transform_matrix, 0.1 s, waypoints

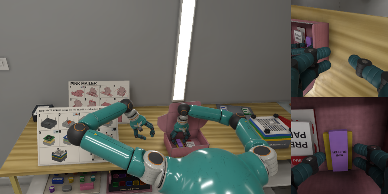R 525 -7 34, 4 0 -100, -7 100 0, 42, tips 0 -30 146, 12 29 146, -12 29 146. L 445 204 150, 4 -50 -87, -7 86 -50, 26, tips 0 22 145, 12 -21 146, -12 -21 146. Base. Camera -565 352 944, 87 -11 -48, -11 -99 3
right matrix: -0.996 -0.075 0.041 0.525 -0.075 0.997 0.000 -0.007 -0.041 -0.003 -0.999 0.034; gripper: 0.042; thumb: 0.000 -0.030 0.146; index: 0.012 0.029 0.146; middle: -0.012 0.029 0.146
left matrix: -0.997 -0.069 0.041 0.445 -0.080 0.863 -0.499 0.204 -0.001 -0.501 -0.866 0.150; gripper: 0.026; thumb: 0.000 0.022 0.145; index: 0.012 -0.021 0.146; middle: -0.012 -0.021 0.146
base: 0.000 0.000 0.000

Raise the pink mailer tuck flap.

right matrix: -0.996 -0.075 0.041 0.524 -0.075 0.997 0.000 -0.018 -0.041 -0.003 -0.999 0.102; gripper: 0.032; thumb: 0.000 -0.025 0.146; index: 0.012 0.024 0.146; middle: -0.012 0.024 0.146
left matrix: -0.997 -0.069 0.038 0.445 -0.079 0.868 -0.491 0.205 0.001 -0.493 -0.870 0.149; index: 0.012 -0.020 0.146
